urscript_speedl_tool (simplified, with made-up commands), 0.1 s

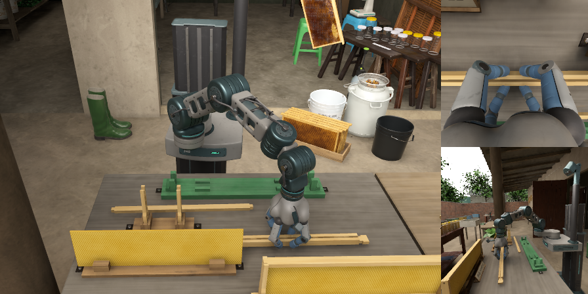R 196 804 771, 0 100 0, -74 0 68, 35, tips 0 -26 157, 27 0 157, 0 28 157, -28 0 157. Base. Camera 833, 1 54 84, 100 -2 0

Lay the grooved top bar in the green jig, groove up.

speedl(in_tool([0.001, 0.000, -0.084, 0.00, 0.00, 0.00]), a=5)
rq_move(222)
set_thumb([0.000, 0.000, 0.000])
set_index([0.000, 0.000, 0.000])
set_middle([0.000, 0.000, 0.000])
set_ring([0.000, 0.000, 0.000])
set_base([0.000, 0.000, 0.00])
